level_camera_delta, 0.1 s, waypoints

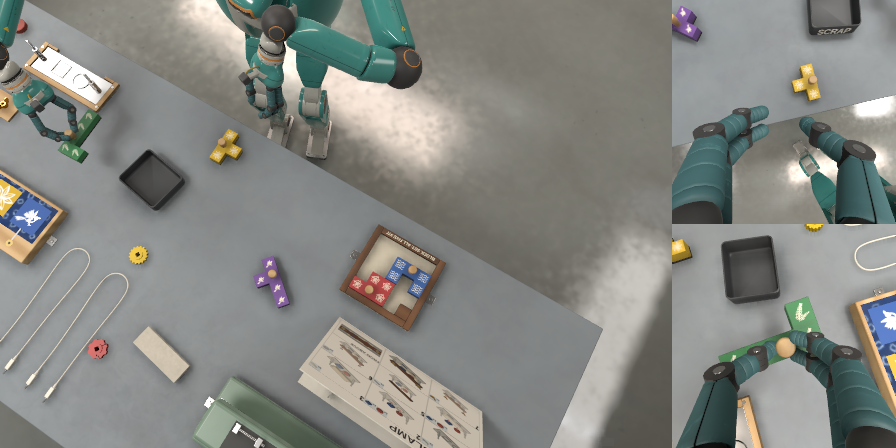R -689 1136 572, 33 87 -36, -72 -1 -70, 11, tips 0 -15 145, 12 13 146, -12 13 147. L -189 1066 609, -30 91 -28, -68 0 73, 34, tips 0 26 146, 12 -25 147, -12 -25 147. Base. Camera 1283, 0 96 27, 100 0 0

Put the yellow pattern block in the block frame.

R500484500500501500489t500528483i500479490m500475488 L459532497500482500501t500500500i500500500m500500500 B500500500
